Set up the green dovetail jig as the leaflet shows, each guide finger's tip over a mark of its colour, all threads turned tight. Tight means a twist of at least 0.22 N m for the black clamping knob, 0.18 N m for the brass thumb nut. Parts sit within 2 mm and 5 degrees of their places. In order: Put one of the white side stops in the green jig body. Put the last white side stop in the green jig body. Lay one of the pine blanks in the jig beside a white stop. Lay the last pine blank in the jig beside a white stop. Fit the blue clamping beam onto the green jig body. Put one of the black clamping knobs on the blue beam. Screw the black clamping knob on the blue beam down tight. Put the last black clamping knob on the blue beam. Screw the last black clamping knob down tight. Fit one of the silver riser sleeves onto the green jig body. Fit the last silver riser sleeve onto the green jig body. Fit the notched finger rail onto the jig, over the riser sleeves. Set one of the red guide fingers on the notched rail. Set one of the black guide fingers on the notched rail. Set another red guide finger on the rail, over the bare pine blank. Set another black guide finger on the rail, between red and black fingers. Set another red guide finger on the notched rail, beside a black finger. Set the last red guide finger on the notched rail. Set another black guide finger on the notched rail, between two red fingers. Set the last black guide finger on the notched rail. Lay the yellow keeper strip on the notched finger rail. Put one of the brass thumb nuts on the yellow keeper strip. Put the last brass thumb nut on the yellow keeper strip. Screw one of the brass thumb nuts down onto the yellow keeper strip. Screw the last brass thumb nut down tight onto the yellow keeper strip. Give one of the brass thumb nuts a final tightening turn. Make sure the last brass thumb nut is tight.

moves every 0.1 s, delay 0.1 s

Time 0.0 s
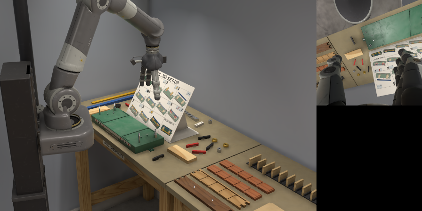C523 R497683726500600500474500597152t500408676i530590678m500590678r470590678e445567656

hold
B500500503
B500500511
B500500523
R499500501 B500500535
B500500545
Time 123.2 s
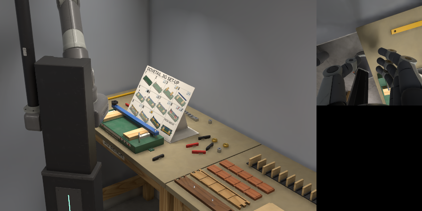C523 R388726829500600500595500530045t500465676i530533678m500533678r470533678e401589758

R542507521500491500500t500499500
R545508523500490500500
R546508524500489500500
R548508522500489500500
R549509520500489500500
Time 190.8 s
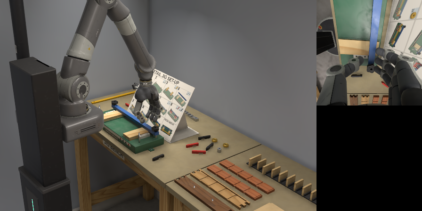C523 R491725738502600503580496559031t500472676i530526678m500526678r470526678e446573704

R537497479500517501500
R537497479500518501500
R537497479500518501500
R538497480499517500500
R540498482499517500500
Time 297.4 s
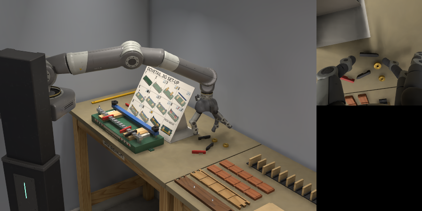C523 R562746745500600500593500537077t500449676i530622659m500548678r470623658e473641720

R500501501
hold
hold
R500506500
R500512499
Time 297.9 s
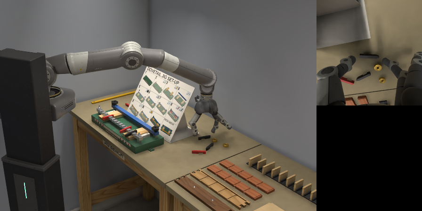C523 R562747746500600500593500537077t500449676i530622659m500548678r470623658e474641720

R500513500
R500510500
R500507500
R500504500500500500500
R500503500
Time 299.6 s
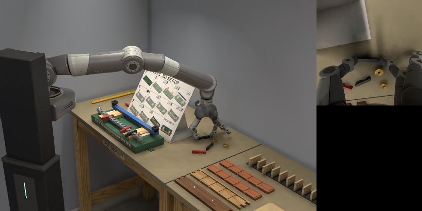C523 R562753746500600500593500537060t500455676i530617663m500539677r470620661e474647721

R500493500t500512498i500495503m500484497r500494504
R500491500t500510499i500496503m500487498r500497502
R500490500t500508499i500498501m500489498
R500490500t500507499m500490498
R500492500m500491499
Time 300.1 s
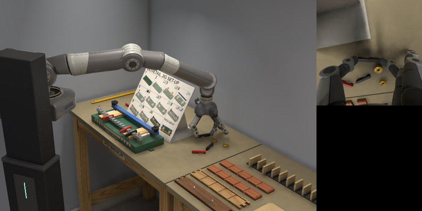C523 R562749746500600500593500537061t500456676i530607671m500540678r470606672e474644720

R500495500t500506500i500497501m500491499
R500497500i500496502
Ri500495503
Rt500506499i500494503
Ri500496502m500492499r500504497
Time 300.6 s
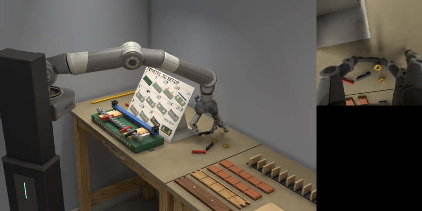C523 R562747746500600500593500537062t500456676i530604672m500541678r470606672e474642720

Rt500505499
R498497494500504500500m500493499r500505496
R495492484500512500500i500502499r500507496
R493487471500521500500m500492499e496476479
R490486461500529500500
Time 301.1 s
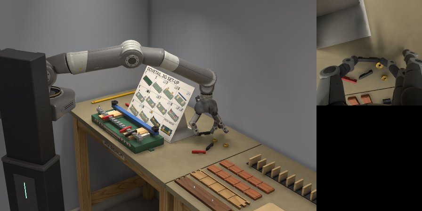C523 R561745742500600500596500529062t500456676i530600674m500541678r470606671e473638718

R484485457500536501500r500500499
R477484458500540501500r500496502
R467484468500541500500r500494503
R457484483500541500500i500499500r500493504
R451485494500539501500
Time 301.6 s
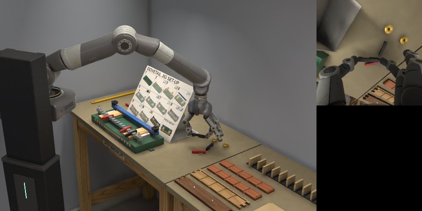C523 R551737721500600500592500461062t500456676i530602673m500541678r470607670e467617706

R449486502500537501500e474457507
R449487503499536501500e472460510
R449487504499535501500
R449487505500535501500
R449487505500535501500
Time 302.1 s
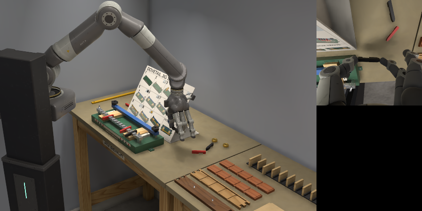C523 R523729720501600500543499410062t500456676i530600673m500541678r470602673e451593710

R449489505500535501500
R449491507500536501500
R449496510499536501500e471479515
R449501513499536501500
R451505513500534501500
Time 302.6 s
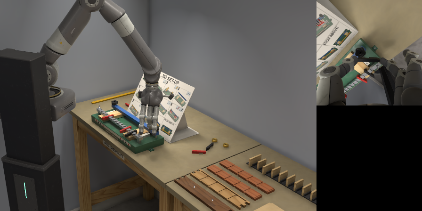C523 R494724723501600499474500403062t500456676i530600673m500541678r470602673e433577719

R455507513500532501500
R461508512500528501500
R469509510500522500500
R478510506499516500500
R487510504499510501500
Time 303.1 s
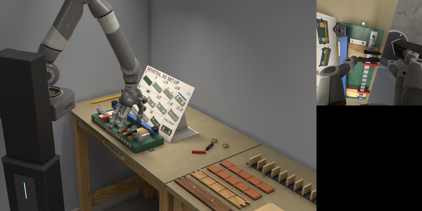C523 R470728730500600499426500433062t500456676i530600673m500541678r470602673e423572727

R494510502500504501500
R497510500
R499507500
R500502501500500500500
hold
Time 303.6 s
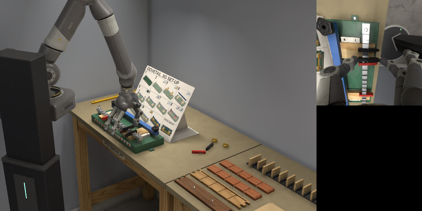C523 R467733731499600499420499440062t500456676i530600673m500541678r470602673e425574729

R500500500
hold
hold
R501501501
R501503501500501500500
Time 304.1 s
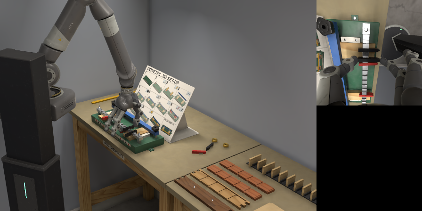C523 R467733731499600499420499440062t500456676i530600673m500541678r470602673e425575729

R501504500
R500504500
R500505500
R500507500
R500508500
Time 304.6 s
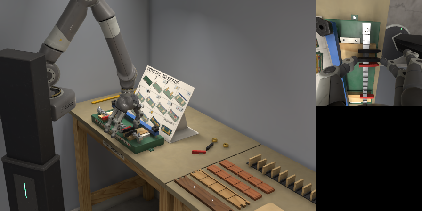C523 R467736731499600499419499441062t500456676i530600673m500541678r470602673e428576730

R500507500
R500503500
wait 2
Rt500503500m500493499
Rt500501500m500498500
Rt500499500m500501500
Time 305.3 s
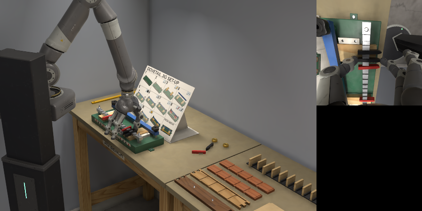C523 R467738731499600499419499441062t500456676i530600673m500541678r470602673e430577731

Rt500498500m500502500
Rt500497500m500503500
Rt500495500m500504500
Rt500495500i500512493m500505500r500511493
Ri500518489m500504500r500516490
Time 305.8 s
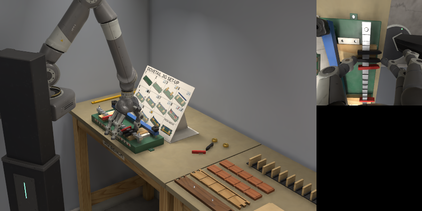C523 R467738731499600499419499441068t500453676i530600673m500544678r470602673e430578731

Ri500518488r500516489
Ri500512491r500512491
R500499500i500507494r500507494
R501491500i500504496r500505496
R503483499e486491495
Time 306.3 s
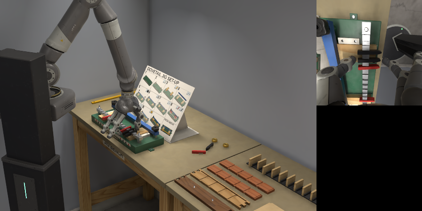C523 R467738731499600499419499441075t500450676i530622659m500548678r470622659e430578731

R514478496500503500500e488491493
R528478492500507500500i500501499e495496495
R540483490500509500500e505503497
R546489488500510500500e514509499
R548493487500511500500e520512500
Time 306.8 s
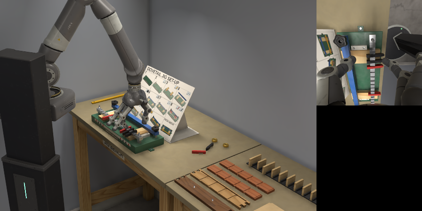C523 R478728728500600499414499448075t500450676i530624657m500548678r470625657e426575728

R549494487500511499500e522514500
R548496487500510499500e523516500
R548498487500511499500e524519499
R549500487500511499500
R549502487500511499500
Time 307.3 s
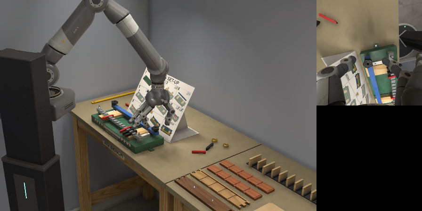C523 R505725721499600499405499468075t500450676i530624657m500548678r470625657e439584728

R548506488500511499500
R547511487500510499500
R545518488501510499500
R543522488501510499500e529537492
R541524489500509498500e527538491
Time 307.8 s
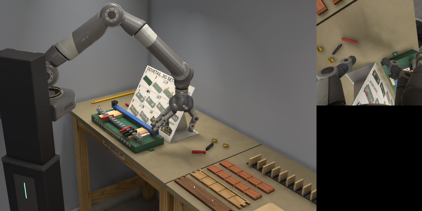C523 R532730714499600500401499488075t500449676i530624657m500548678r470625657e455601728

R537523490500508498500
R530523492500507499500
R523522494500505499500
R513519497500503498500
R505515498
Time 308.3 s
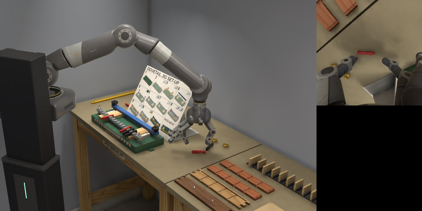C523 R551743709499600500400499503075t500449676i530624657m500548678r470625657e468623724

R501508500
hold
hold
hold
hold
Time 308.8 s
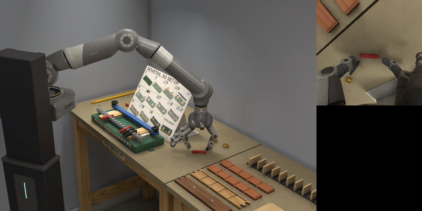C523 R552747709500600500400500504075t500449676i530624657m500548678r470625657e469626724

R500506499
R500512499
R500513499
R500509500
R499507500
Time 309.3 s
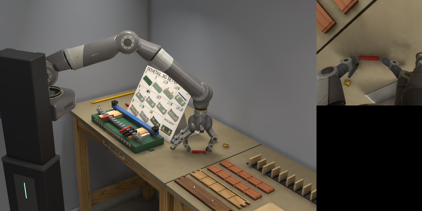C523 R552751709500600500400500504075t500449676i530624657m500548678r470625657e470629723

R500506500
hold
hold
Rt500504500m500496500
Rt500505500m500495500
Rt500505500
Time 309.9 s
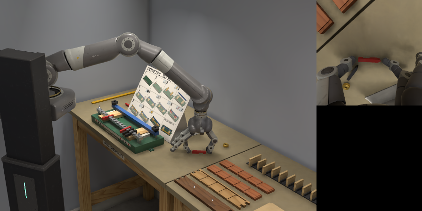C523 R552753709500600500400500504076t500450676i530624657m500549678r470625657e471630723

Rt500505500m500495500
Rt500504500m500495500
Rm500495500
Rm500495500
Rm500499500
Rt500509499i500498502m500487499r500498501
Rt500516497i500495504m500476496r500495505
Rt500520495i500492506m500469492r500493506
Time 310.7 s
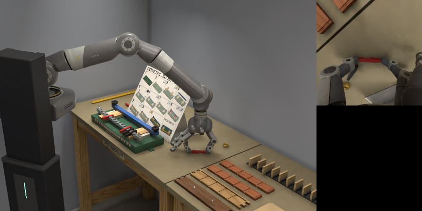C523 R552753709500600500400500504063t500458676i530624657m500544678r470624658e471630723

R500498500t500515497i500492506m500476495r500492506
R500495500t500513497i500492506m500480496r500492506
R500492500t500510499i500492505m500485498r500492506
R499490500t500507499i500492505m500488498r500492505
R500490500t500506499i500492505m500490499r500492505
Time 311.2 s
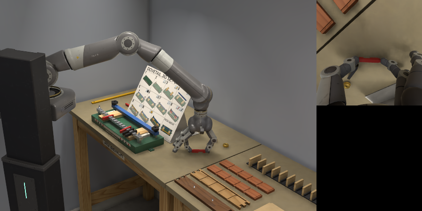C523 R552751709500600500400500504060t500459676i530612666m500543678r470613667e470629724

R500491501t500506499i500494504m500491499r500493504
R500493500t500505499i500495503m500492499r500493504
R500496500i500495503r500495502
R500498500i500496503
Rt500506499i500497502m500490499r500498501
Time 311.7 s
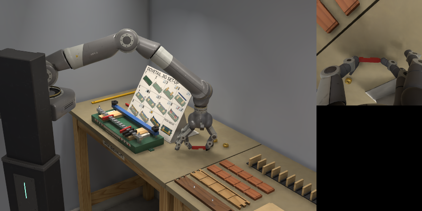C523 R552747709500600500400500504062t500459676i530603672m500543678r470601673e469626724

Ri500497502r500498501
Ri500496502r500497502
R498499500
R493491501500498500500
R486481502500496500500
R476473504500494500500e484464501
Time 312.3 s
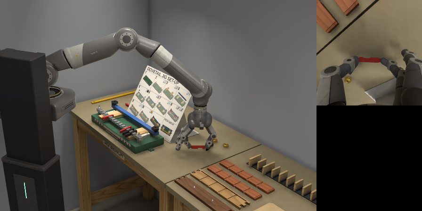C523 R551745709500600500400500503061t500459676i530597675m500543678r470597675e468624724

R467471506500492501500i500501499r500501499
R463470506500491501500
R460471507500490501500
R457476507500489501500
R455481508500489501500i500502499m500491498r500502499
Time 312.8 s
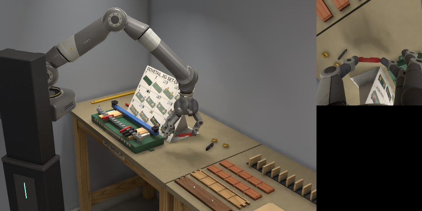C523 R534730712501600500401501487061t500459676i530598675m500543678r470598675e455601726

R453488508500489501500e472468498
R451494508499488502500e473472497
R451498508499488502500
R451501509500488501500t500507499i500499501m500489499r500498501
R451503508500488501500i500497502r500497501
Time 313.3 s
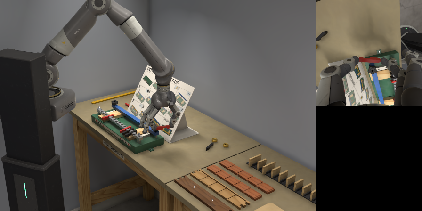C523 R507724716500600499406500465061t500459676i530599674m500543678r470599674e439583725

R452503508500488501500i500496502r500496502
R456504507500489501500
R461506506500490501500
R469509505500492501500
R477510504500495501500t500506499m500491498r500501500
